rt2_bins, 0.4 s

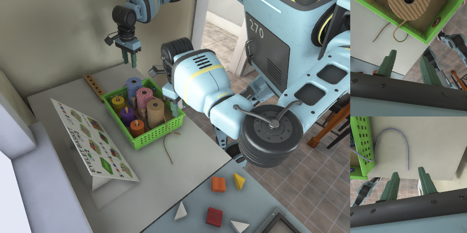R 558 -273 795, 1 0 -100, 64 -77 0, 40. L 422 101 842, -11 4 -99, -76 -65 6, 50. Base. Camera 587 546 1327, -21 -63 -75, -97 25 6

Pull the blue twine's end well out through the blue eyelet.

0 128 129 75 129 128 84 186 151 167 111 124 115 73 139 128 128 128
